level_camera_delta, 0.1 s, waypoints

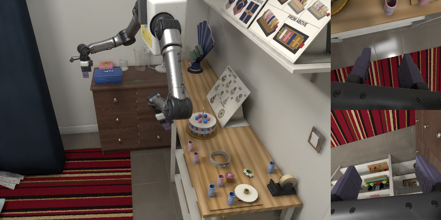R -561 857 1816, 0 100 0, -6 0 100, 94. L 26 931 1283, 45 89 -10, -23 0 -97, 50. Base. Camera 1098, 0 54 84, 100 0 0

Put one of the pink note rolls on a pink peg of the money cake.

R500500500 L572528484498471477500 B500501500
